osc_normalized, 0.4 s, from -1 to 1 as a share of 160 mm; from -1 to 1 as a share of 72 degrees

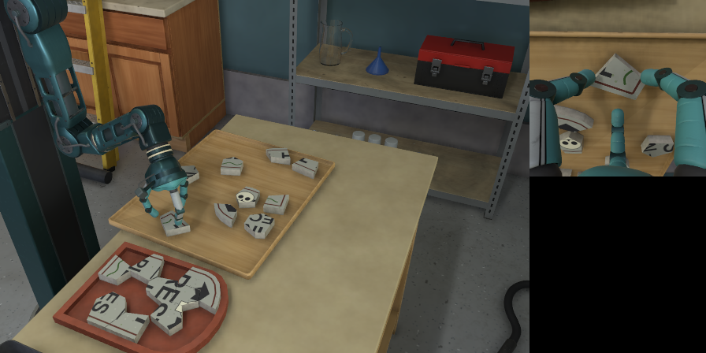R 397 -31 64, 0 0 -100, -85 53 0, 64, tips 0 -40 153, 35 20 153, -35 20 153. Base. Camera 1062 -829 899, -36 72 -59, 90 44 -2

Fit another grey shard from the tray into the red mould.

[-0.003, 0.005, -0.062, 0.000, 0.000, 0.000, 0.14, 0.000, 0.000, 0.000, 0.000, 0.000, 0.000, 0.000, 0.000, 0.000, 0.000, 0.000, 0.000]
